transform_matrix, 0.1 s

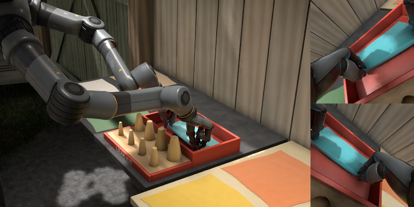R 615 -330 35, -4 -1 -100, 98 22 -4, 0, tips 16 38 125, 24 51 125, 6 51 124, -14 43 56. L 576 -139 34, -8 0 -100, -97 -24 8, 0, tips 17 -41 122, 24 -56 125, 6 -54 125, -14 -43 56. Base. Camera 113 -1460 722, 27 87 -40, 95 -30 0
right matrix: -0.218 0.975 -0.036 0.615 0.976 0.218 -0.006 -0.330 0.001 -0.036 -0.999 0.035; gripper: 0.000; thumb: 0.016 0.038 0.125; index: 0.024 0.051 0.125; middle: 0.006 0.051 0.124; ring: -0.014 0.043 0.056
left matrix: 0.235 -0.969 -0.082 0.576 -0.972 -0.235 -0.004 -0.139 -0.015 0.081 -0.997 0.034; gripper: 0.000; thumb: 0.017 -0.041 0.122; index: 0.024 -0.056 0.125; middle: 0.006 -0.054 0.125; ring: -0.014 -0.043 0.056
base: 0.000 0.000 0.000

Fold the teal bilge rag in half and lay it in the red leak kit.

right matrix: -0.218 0.975 -0.047 0.613 0.976 0.218 -0.014 -0.330 -0.003 -0.049 -0.999 0.033; thumb: 0.019 0.061 0.116; index: 0.023 0.039 0.121; middle: 0.006 0.042 0.120; ring: -0.013 0.043 0.056
left matrix: 0.235 -0.968 -0.088 0.573 -0.972 -0.235 -0.007 -0.140 -0.014 0.088 -0.996 0.031; thumb: 0.019 -0.056 0.116; index: 0.023 -0.047 0.121; middle: 0.006 -0.044 0.121
